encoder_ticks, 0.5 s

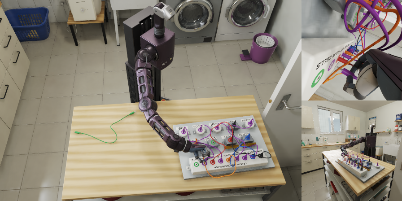R joints 65 42 -46 41 122 -40 -144, 732 -358 103, 92 -18 -34, 20 98 3, 1, tips 15 29 90, 15 48 92, 5 38 53, -9 36 47, -18 35 42. Torso joints 631. Base. Camera 984 -978 1427, -44 42 -79, 71 70 -3
2793,2529,1520,2510,3438,1592,409,1,15,29,90,15,48,92,5,38,53,-9,36,47,-18,35,42,631,0,0,2048

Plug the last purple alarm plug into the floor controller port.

2792,2517,1526,2485,3437,1587,384,0,16,36,87,16,40,88,5,38,53,-9,36,46,-18,35,42,631,0,0,2048
